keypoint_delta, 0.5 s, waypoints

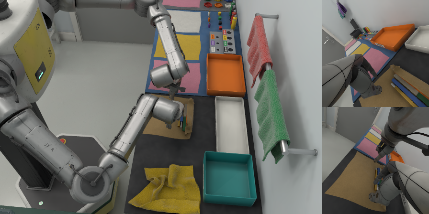R 39 980 739, 0 100 0, 34 0 94, 15, tips 15 28 134, 17 73 136, 7 47 80, -11 43 72. L 57 979 892, 0 100 0, -38 0 -92, 16, tips 15 -28 134, 16 -74 135, 7 -47 80, -11 -44 71. Base. Camera 1036, 0 77 64, 100 0 0

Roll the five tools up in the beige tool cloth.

R560502496508500505493500499t500502500i500498500m499501500r500501500 L556501489510501507493499502t501496499i500503500m500499500r500500499 B500500500
